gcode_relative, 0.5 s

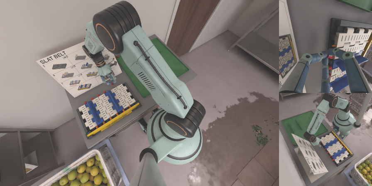R 426 160 856, -42 -2 -91, -82 44 37, 5, tips 0 -3 144, 14 7 145, -13 6 145. Base. Head -34 68. Camera 21 178 1481, 32 -21 -92, -55 -83 0

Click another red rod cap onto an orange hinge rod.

G91 G1 X-3.0 Y30.8 Z-18.7 A12.1 B4.1 C22.5 S0.0
